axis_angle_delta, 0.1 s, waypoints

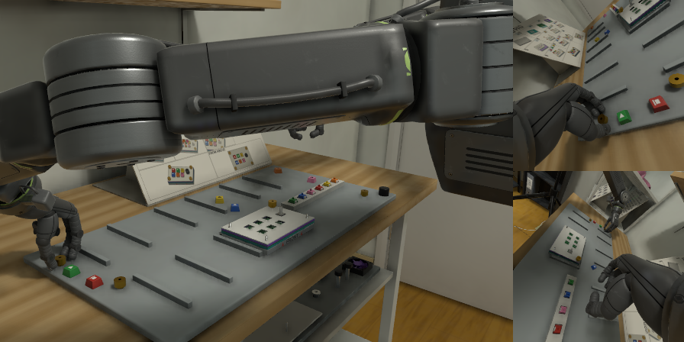R 442 -126 139, 0 0 -100, 34 94 0, 11, tips 15 23 90, 14 56 91, 6 36 62, -8 34 55, -18 33 50. L 563 345 25, 0 0 -100, -34 94 0, 21, tips 13 -22 104, 20 -57 106, 5 -56 105, -9 -34 55, -18 -33 50. Base. Camera -41 673 361, 58 -76 -30, -79 -61 3

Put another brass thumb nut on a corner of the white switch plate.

right position: 0.0 0.0 0.0; rotation: 0.95 0.30 -0.05 0.1; thumb: 0.0 0.0 0.0; index: 0.0 0.1 0.0; middle: 0.0 0.0 0.0; little: 0.0 0.0 0.0
left position: 0.0 0.0 0.1; rotation: 0.04 0.34 -0.94 0.4; gripper: 0.6; thumb: 0.0 -0.7 0.0; index: 0.0 1.1 0.0; middle: 0.0 0.8 0.0; ring: 0.0 0.0 -0.1; little: 0.0 0.0 0.0
base: 0.1 0.1 -0.1
